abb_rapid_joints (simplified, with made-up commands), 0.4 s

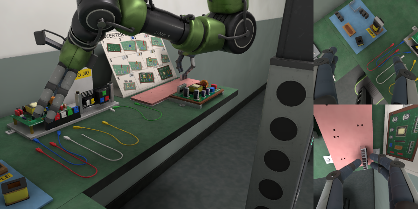R joints 26 22 61 -13 -109 -27, 510 -443 65, 18 0 -98, 98 0 18, 19, tips 0 -19 145, 12 18 147, -12 18 147. L joints 70 -21 128 45 -95 64, 282 488 214, 30 40 -87, 73 -68 -6, 126, tips 0 75 145, 12 -74 147, -12 -74 147. Torso joints 837. Base. Camera -211 775 418, 55 -75 -37, -80 -60 1
T_ROB_R: MoveAbsJ [25.9,21.6,61.1,-13.1,-109.2,-27.4], v10, fine, tool0;
T_ROB_R: g_MoveTo 19.2;
T_ROB_R: Set_thumb [0.0,-18.6,145.1];
T_ROB_R: Set_index [11.5,17.6,146.7];
T_ROB_R: Set_middle [-11.5,17.9,146.6];
T_ROB_L: MoveAbsJ [70.1,-20.9,127.5,44.9,-95.0,64.3], v10, fine, tool0;
T_ROB_L: g_MoveTo 126.1;
T_ROB_L: Set_thumb [0.0,75.2,145.4];
T_ROB_L: Set_index [11.5,-74.1,146.5];
T_ROB_L: Set_middle [-11.5,-74.1,146.5];
Set_torso [837.0];
Set_base [0.0,0.0,0.0];

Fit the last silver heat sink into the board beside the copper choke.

T_ROB_R: MoveAbsJ [26.0,22.4,57.5,-12.9,-106.3,-26.7], v40, fine, tool0;
T_ROB_R: Set_thumb [0.0,-18.8,145.2];
T_ROB_R: Set_index [11.5,17.4,146.7];
T_ROB_R: Set_middle [-11.5,18.2,146.7];
Set_base [0.0,-0.1,0.0];
